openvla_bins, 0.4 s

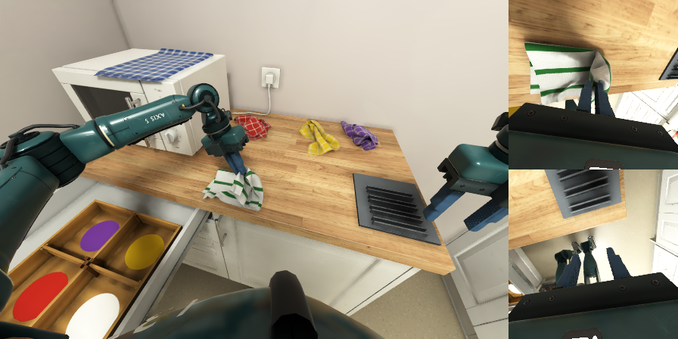R 324 78 308, 0 74 67, 95 21 -24, 48. L -41 1 535, 36 78 51, 86 -6 -51, 8. Base. Head 8 42. Camera 587, 0 -74 -67

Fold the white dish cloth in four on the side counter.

128 128 128 128 128 128 112 151 124 114 145 98 162 16 128 128 128 128 128
